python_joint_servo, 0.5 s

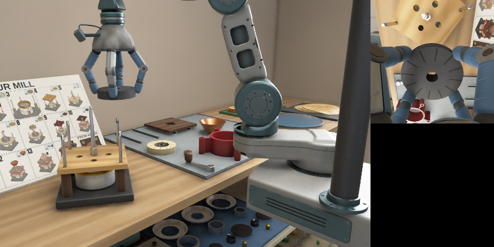R joints -36 -1 10 81 4 90 76, 488 316 261, 0 0 -100, 74 -68 0, 90, tips 0 -55 157, 54 0 157, 0 54 157, -54 0 157. Torso joints 586. Base. Camera -265 817 397, 68 -69 -26, -71 -70 0
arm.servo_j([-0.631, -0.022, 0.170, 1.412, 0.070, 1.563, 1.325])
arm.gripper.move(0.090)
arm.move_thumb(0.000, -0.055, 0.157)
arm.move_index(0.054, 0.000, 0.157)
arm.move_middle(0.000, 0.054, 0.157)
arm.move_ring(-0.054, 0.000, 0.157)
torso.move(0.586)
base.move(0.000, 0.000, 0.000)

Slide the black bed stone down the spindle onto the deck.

arm.servo_j([-0.748, -0.031, 0.363, 1.122, -0.020, 1.656, 1.540])
arm.gripper.move(0.075)
arm.move_thumb(0.000, -0.038, 0.154)
arm.move_index(0.029, 0.000, 0.152)
arm.move_middle(0.000, 0.028, 0.151)
arm.move_ring(-0.028, 0.000, 0.151)
